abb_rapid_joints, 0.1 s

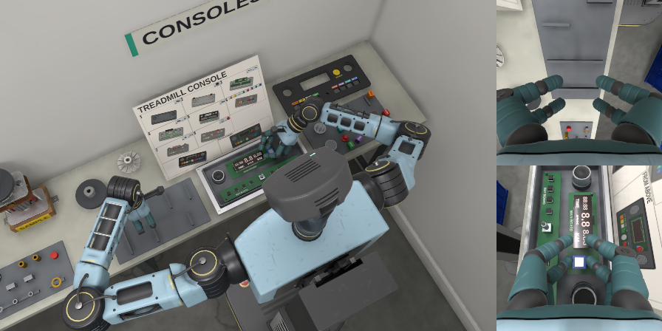R joints 30 54 -51 108 90 -60 32, 413 -109 57, -1 66 -75, 100 1 0, 15, tips 19 -16 131, 19 16 131, -19 17 131, -19 -17 132. L joints 73 87 -83 125 -97 82 -141, 367 343 130, 0 0 -100, -100 -1 0, 39, tips 19 28 112, 19 -27 112, -19 -27 112, -19 27 112. Torso joints 677. Base. Camera -118 229 1435, 34 -17 -92, -45 -89 0
T_ROB_R: MoveAbsJ [30.0,53.9,-51.2,107.5,90.5,-60.0,32.1], vmax, fine, tool0;
T_ROB_R: g_MoveTo 15.4;
T_ROB_R: Set_thumb [18.6,-15.8,130.8];
T_ROB_R: Set_index [18.6,15.8,131.1];
T_ROB_R: Set_middle [-18.6,16.7,131.4];
T_ROB_R: Set_ring [-18.6,-17.2,131.6];
T_ROB_L: MoveAbsJ [72.9,86.9,-83.0,125.1,-96.7,82.3,-140.9], vmax, fine, tool0;
T_ROB_L: g_MoveTo 38.7;
T_ROB_L: Set_thumb [18.6,27.5,111.8];
T_ROB_L: Set_index [18.6,-27.3,111.8];
T_ROB_L: Set_middle [-18.6,-27.3,111.8];
T_ROB_L: Set_ring [-18.6,27.3,111.6];
Set_torso [676.8];
Set_base [0.0,0.0,0.0];

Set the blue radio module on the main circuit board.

T_ROB_R: MoveAbsJ [29.9,53.8,-51.2,107.2,90.5,-60.0,31.8], vmax, fine, tool0;
T_ROB_R: Set_thumb [18.6,-16.7,131.0];
T_ROB_R: Set_index [18.6,16.5,131.3];
T_ROB_R: Set_middle [-18.6,8.7,128.4];
T_ROB_R: Set_ring [-18.6,-9.0,129.3];
T_ROB_L: Set_thumb [18.5,27.6,111.9];
T_ROB_L: Set_index [18.6,-26.5,111.0];
T_ROB_L: Set_middle [-18.6,-27.4,111.9];
T_ROB_L: Set_ring [-18.6,26.7,110.9];
